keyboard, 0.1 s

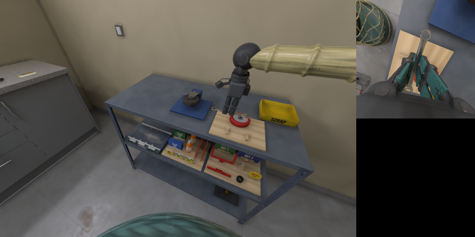R 236 354 484, -1 100 1, 37 0 93, 13. Camera 467, 0 64 77, 100 0 0

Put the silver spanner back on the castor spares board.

> d9 f12 s13 e1 x12
